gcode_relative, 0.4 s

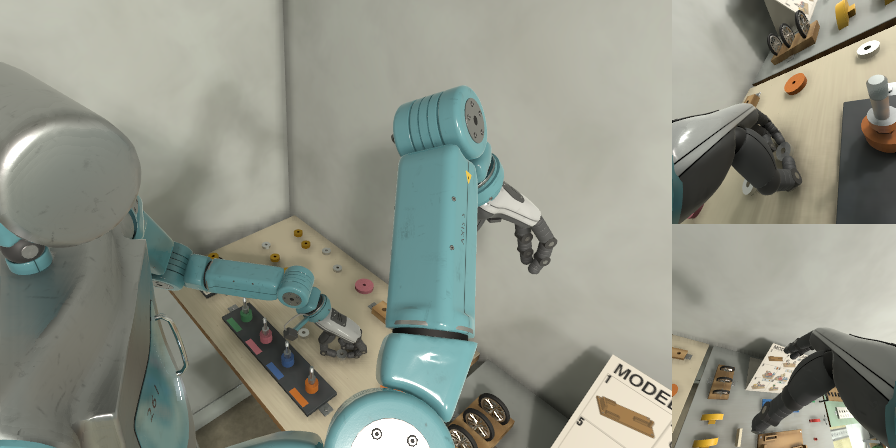R 553 -30 1295, 0 0 -100, 100 0 0, 96, tips 15 -12 123, 21 106 124, 4 106 125. L 450 246 798, 0 0 -100, -96 29 0, 11, tips 17 -27 106, 18 -63 108, 6 -43 73. Base. Camera 261 -415 1670, 19 79 -59, 98 -22 3

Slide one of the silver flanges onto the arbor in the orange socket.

T2 G91 G1 X-29.7 Y-26.2 Z45.6 A0.5 B0.2 C0.0 S0.0
T2 M100 (thumb) -0.3 -4.0 -1.1
T2 M100 (index) 0.6 3.3 -0.8
T2 M100 (middle) 0.0 0.0 -3.7
